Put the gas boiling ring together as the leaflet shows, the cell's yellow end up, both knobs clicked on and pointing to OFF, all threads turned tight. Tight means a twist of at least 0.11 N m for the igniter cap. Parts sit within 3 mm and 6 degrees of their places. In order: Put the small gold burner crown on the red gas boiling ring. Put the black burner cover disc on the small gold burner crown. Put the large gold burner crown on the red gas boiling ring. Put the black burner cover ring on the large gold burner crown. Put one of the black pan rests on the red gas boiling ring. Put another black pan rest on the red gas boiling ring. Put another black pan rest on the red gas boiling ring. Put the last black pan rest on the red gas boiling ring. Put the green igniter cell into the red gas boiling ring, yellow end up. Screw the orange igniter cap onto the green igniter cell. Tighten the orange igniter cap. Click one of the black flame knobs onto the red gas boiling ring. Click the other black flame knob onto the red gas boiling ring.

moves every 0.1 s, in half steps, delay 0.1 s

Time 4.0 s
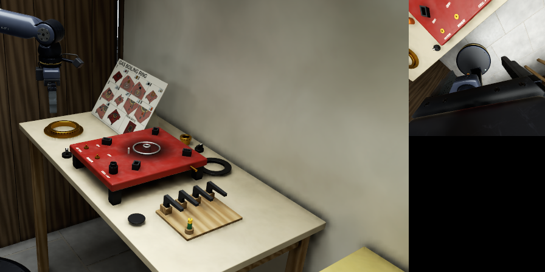C524 R393641594501600500532500405110e311567609

hold
B502498502
B507491507
B514483513
B521475519
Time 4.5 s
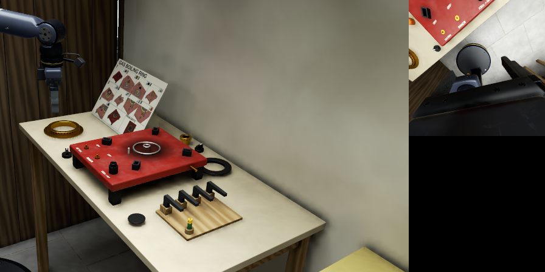C524 R397641594501600500534499406110e315567607

B527468525
B533461531
B537456534
B540453537
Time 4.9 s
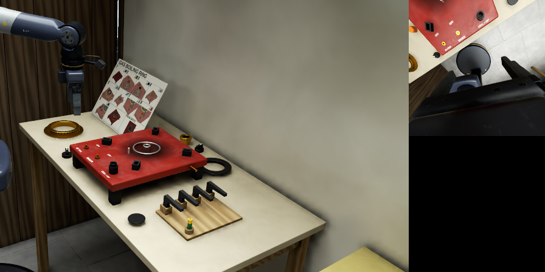C524 R413641593501600500541499409110e327567601

B541451538
B542450539
B542451539
B540453538
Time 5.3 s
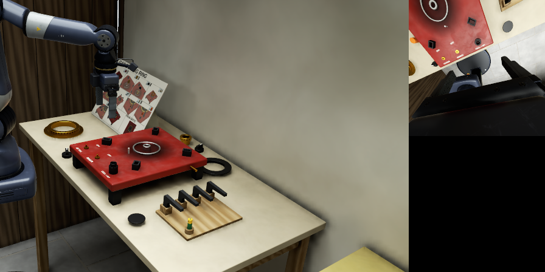C524 R438641593501600500551500414110e352567591

B536457534
B532462530
B527468525
B521475520
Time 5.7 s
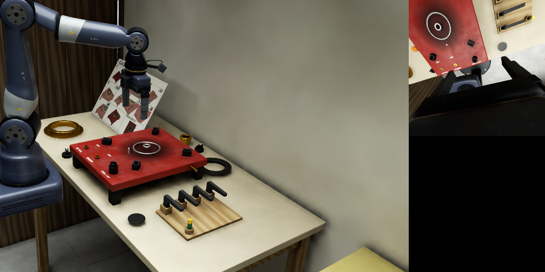C524 R460641596501600500560500420110e375567585

B515482514
B507491507
hold
hold
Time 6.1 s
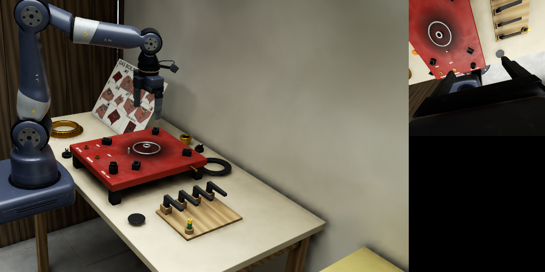C524 R467641597500600500562500422110e385567583

hold
hold
R518506517500498500464
R537514539502496500500
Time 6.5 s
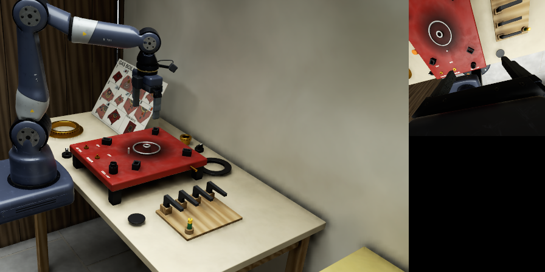C524 R467641597501600500562500422110e384567583

R556524564502494500500
R566530582504494497500
R570534592504492497500
R567534596504490497500
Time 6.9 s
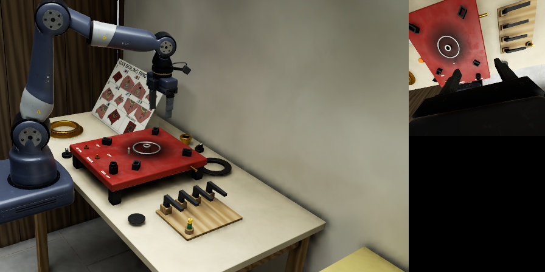C524 R482647615501600502567500425074e402571589

R562534599505490497500
R556534601505490497500
R552536603505490497500
R549536606505490495500
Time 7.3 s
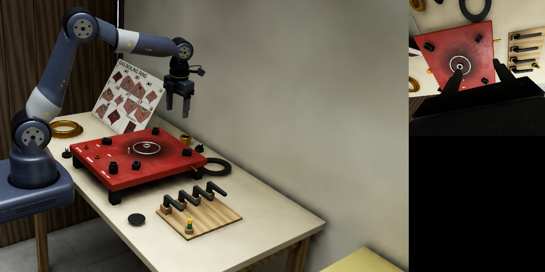C524 R493654635502600505572501430074e414576597

R543536607505488495500
R537538611505488495500
R533542610505490497500
R529542608505490497500
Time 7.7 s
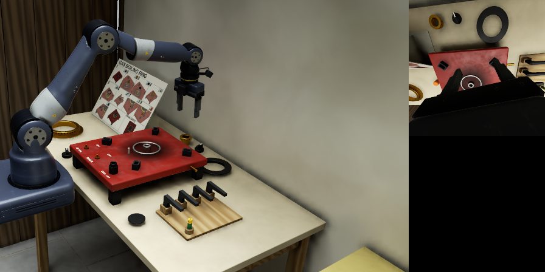C524 R502663659505600508577501436074e427586610

R523544610505488495500
R517544609505488495500
R508548609505490495500
R502554606505490495500
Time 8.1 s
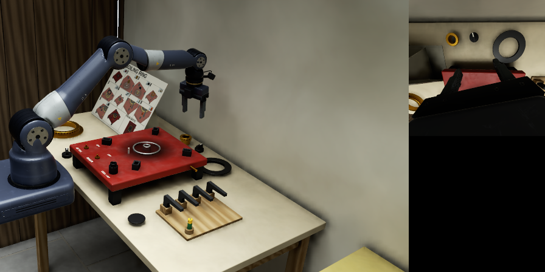C524 R507675686506599511583501444074e437606628

R493560604505490495500
R486566597505490497500
R478578580505492497500
R474588561503494495500
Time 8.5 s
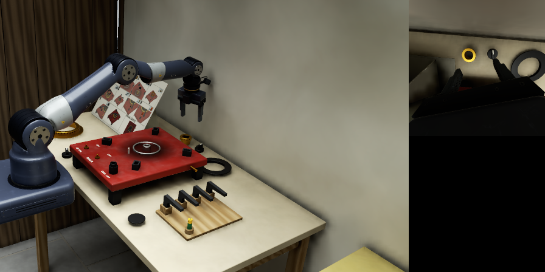C524 R505687705507599514586501449074e439619638

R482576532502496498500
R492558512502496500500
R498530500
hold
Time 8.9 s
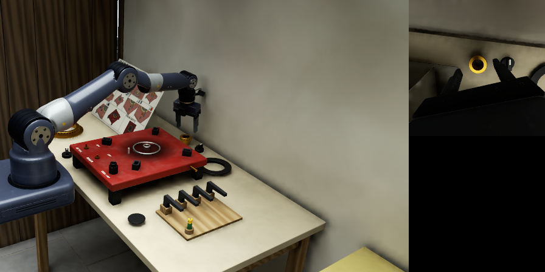C524 R502703712508599515588500452074e439628643

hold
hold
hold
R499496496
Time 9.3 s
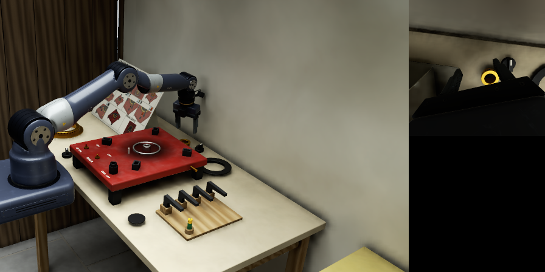C524 R502703712508598516588500452074e439628643

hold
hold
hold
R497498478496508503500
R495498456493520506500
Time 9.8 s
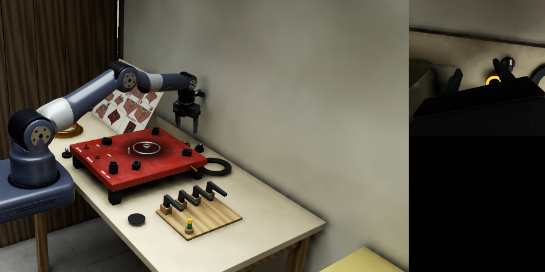C524 R502703711508598515587500452074e439627643

R494496432488534511500
R493496418482542514500
R494498430486534511500
R494498450489522506500
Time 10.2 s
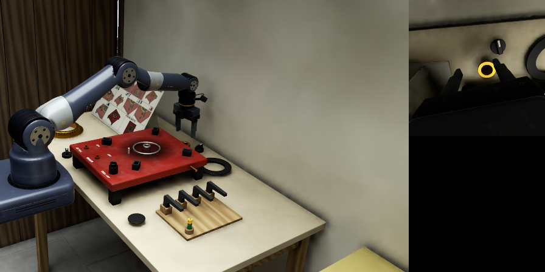C524 R501703699503600506574501433074e439622639

R497496474495510503500
R498498490
hold
R500498498500500500500
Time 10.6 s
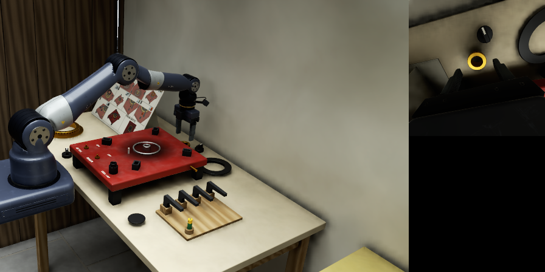C524 R500703692500600501567500426074e440619637

R500502500
R500522500
R500542500
R500542498
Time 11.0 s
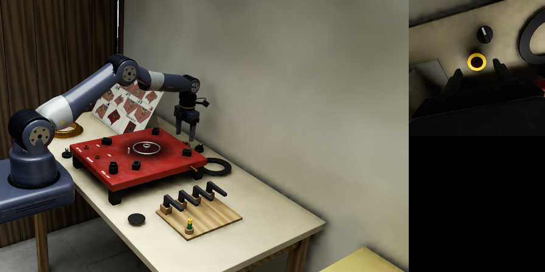C524 R500706692500600501567500426074e440622638

R500530498
R500524498
R500522498
R500514498
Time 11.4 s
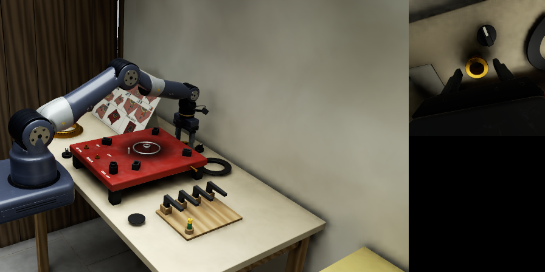C524 R500713692500600501567500426074e441624639

hold
hold
R498496498500500500471
hold
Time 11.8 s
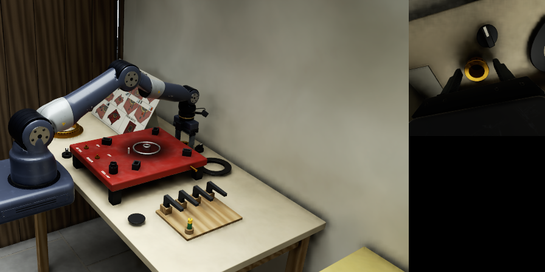C524 R500715692500600501567500426074e441625639

R500498498
hold
hold
hold
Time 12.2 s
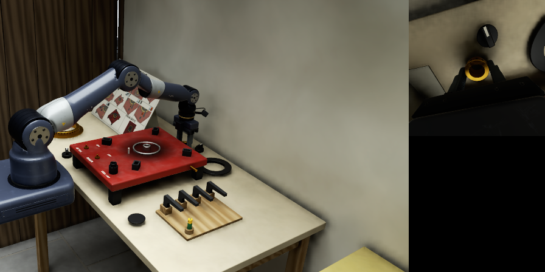C524 R500714692500600501567500426052e441625639

hold
R500498498500500500493
R500498498500500500504
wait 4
R500474498
R497444495
R491412488
R483392477
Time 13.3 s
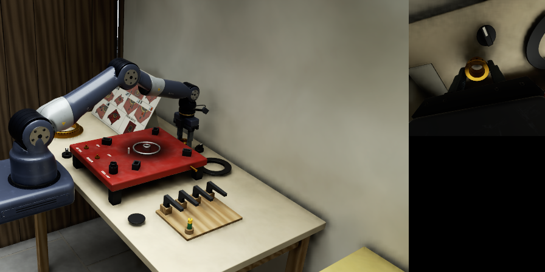C524 R500709692500600500567500426052e441622638

R473390459
R461404443
R450424429
R442442416
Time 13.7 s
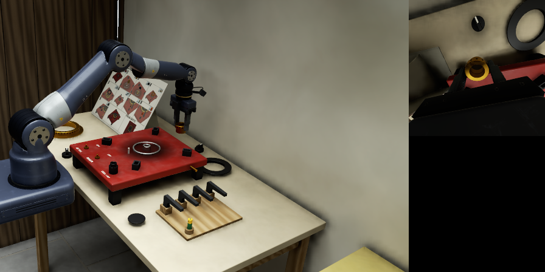C524 R493685682501600501567500426052e430598627

R438458407
R435472403
R433482404
R433488404
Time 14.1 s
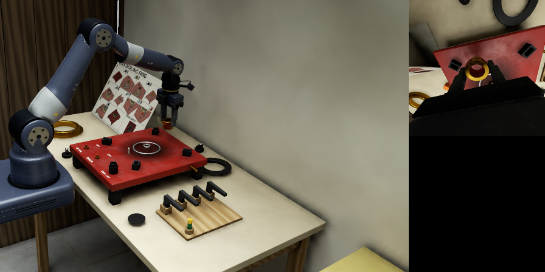C524 R481678665501600501567500426052e420585616

R433500404
R438518411
R461534441
R484540475
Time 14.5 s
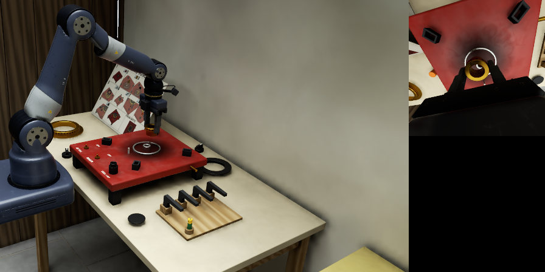C524 R467679645501600501567500426052e409575603

R497528496
hold
hold
hold
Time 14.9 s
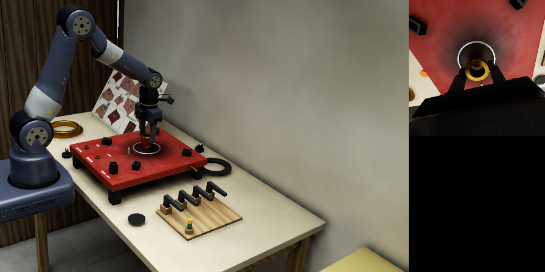C524 R465685642500600500567500426052e410575603

hold
hold
R500498500
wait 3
R500502498
R500508500
R498516500
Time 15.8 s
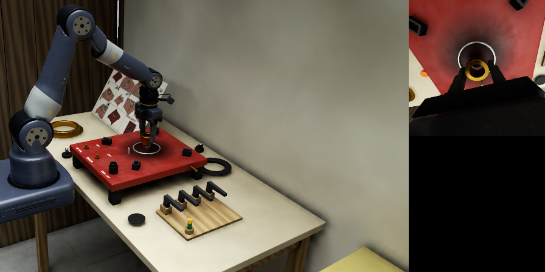C524 R465685642500600500567500426052e410575604

R498522498
R500524498
R500522498
R500512498
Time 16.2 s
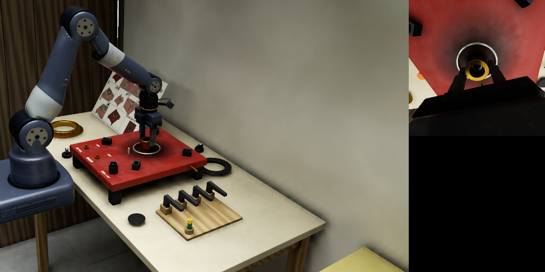C524 R465691642500600500567500426052e413577606

hold
hold
R500500498500500500512
hold
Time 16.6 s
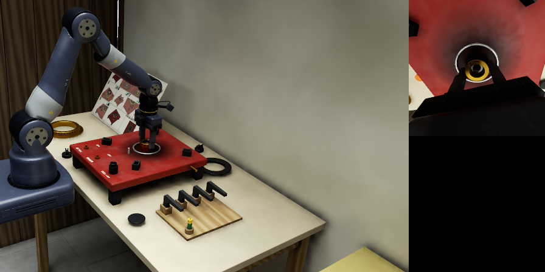C524 R465692642500600500567500426052e413577606

hold
hold
R500484498500502500512
R500460498
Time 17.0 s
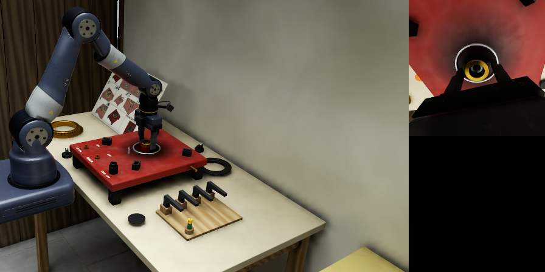C524 R465692642500600500567500426068e413577606

R500446471500510500500
R501448426500520500500
R502466391500530500500
R504484381500534500500
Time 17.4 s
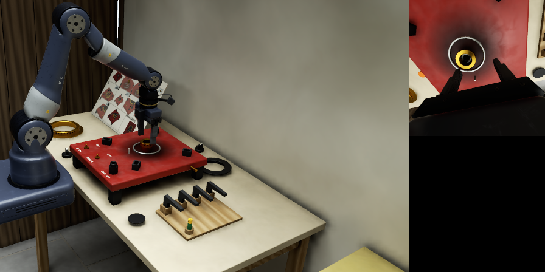C524 R466681632501600501558500419076e407573599

R503498377500536500500
R502502375498540500500
R502504375498540500500
R504506374498542500500
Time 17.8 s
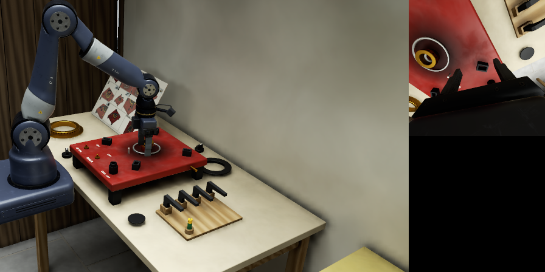C524 R466681605500600501533501406076e402570589

R504512374498542500500
R502518375498540500500
R503530379498540498500
R504544383498538498500
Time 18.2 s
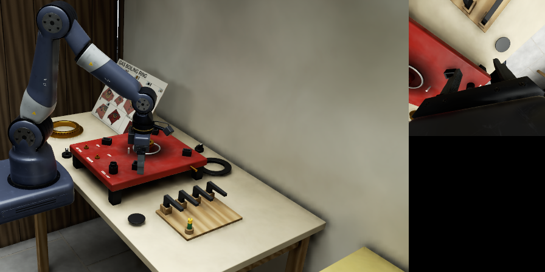C524 R467684578500600501503501400076e402570582

R503564397498536500500
R502588420498534500500
R502592449498526500500
R501576475498516500500
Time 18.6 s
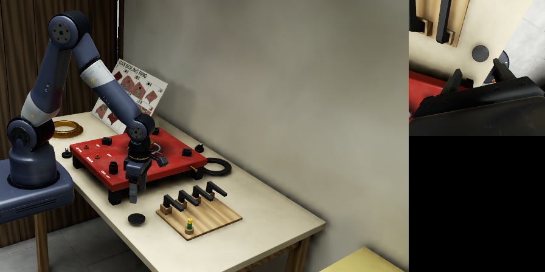C524 R467700558500600500476501403076e413575573

R499546494
R498520500
R500504500500500498500
hold
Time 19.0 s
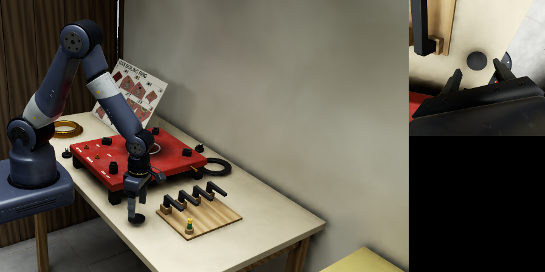C524 R468708556500600500472500404076e422579569

hold
R500524500
R498546500
R498546500
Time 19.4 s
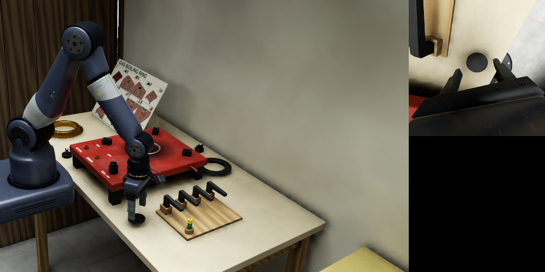C524 R468712556501600500472500404076e424580569

R500532500
R500518500
hold
hold
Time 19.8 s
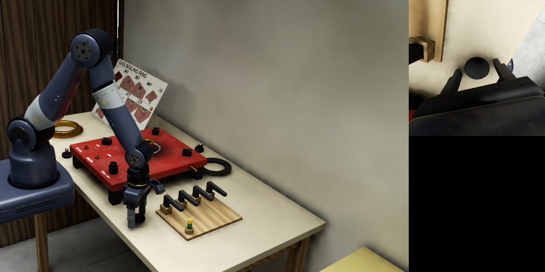C524 R468718556501600500472500404076e430584567

R498498500500500500474
hold
hold
hold
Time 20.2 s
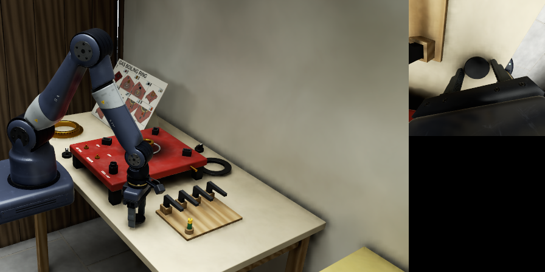C524 R468718556501600500472500404061e429584567

hold
hold
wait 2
R500472500500498500500
R499442506500496500500
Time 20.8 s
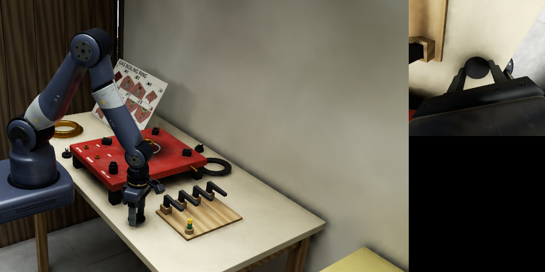C524 R467717556500600500472500404055e429584567

R499410523500490500500
R496392542500486500500
R497394566500482500500
R498408588500480500500
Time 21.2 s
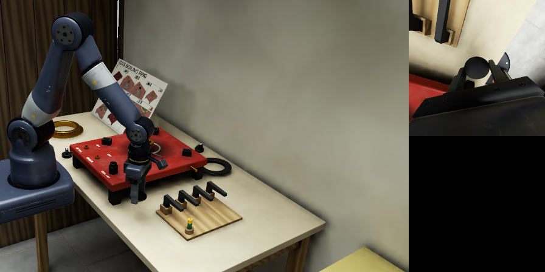C524 R467697562501600500480500402055e415575573

R497428605500480500500
R496446615502480502500
R495460624502478502500
R498468625502478500500
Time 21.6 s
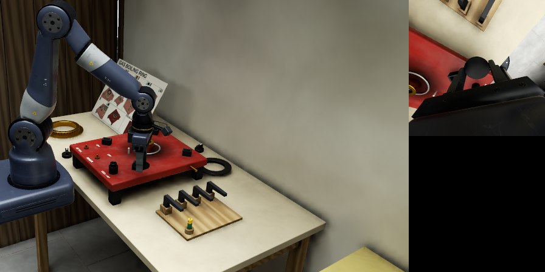C524 R467682586501600500495500400055e402570582

R496476628502478500500
R496480629502480502500
R496484629500480502500
R496488629500480500500
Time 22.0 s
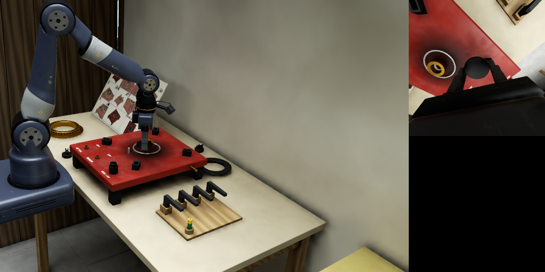C524 R466677614501600500511500401055e400570589

R496498628502482500500
R496514617502484502500
R498536578502490502500
R499546535502494500500
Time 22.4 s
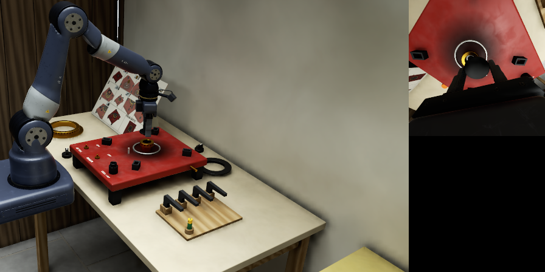C524 R465678640500600500524500403055e405573599

R500532508
hold
hold
hold
R500504500
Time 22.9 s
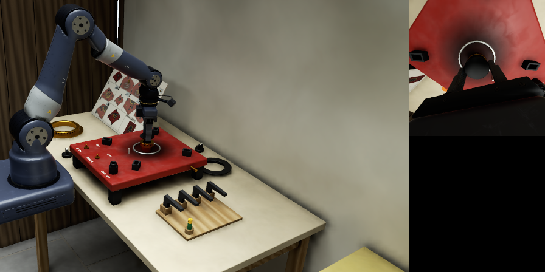C524 R465684642501600500526500403055e409575603

R500512500
R500520498
R500524498
R500518498
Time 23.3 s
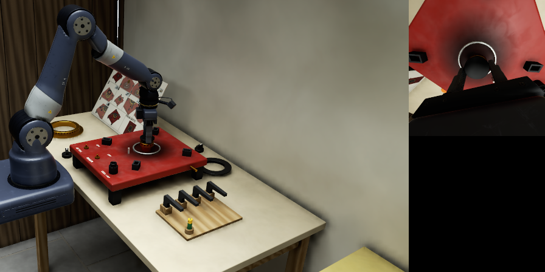C524 R465687642501600500526500403055e411576605

hold
hold
R500500498500500500511
hold
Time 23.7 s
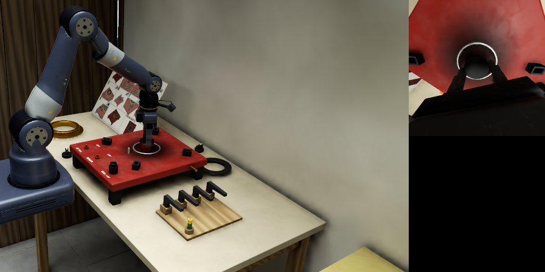C524 R465689642500600500526500403055e411576605

hold
hold
R496486501500498500508
R491462506500494500500
